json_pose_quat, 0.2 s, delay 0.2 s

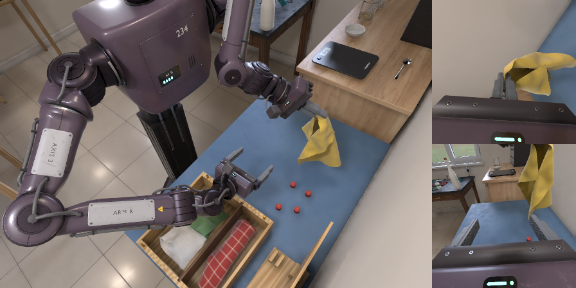R 376 33 228, -10 96 -25, 99 10 0, 99. L 461 205 349, 75 44 -49, -42 -26 -87, 2. Base. Camera 651 -292 901, -48 34 -80, 69 72 -10
{"right": {"position": [0.376, 0.033, 0.228], "rotation": [0.453, -0.529, -0.588, -0.411], "gripper": 0.099}, "left": {"position": [0.461, 0.205, 0.349], "rotation": [0.436, -0.753, 0.424, -0.252], "gripper": 0.002}, "base": [0.000, 0.000, 0.000]}

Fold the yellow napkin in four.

{"left": {"position": [0.494, 0.189, 0.355], "rotation": [0.455, -0.670, 0.482, -0.336], "gripper": 0.000}}
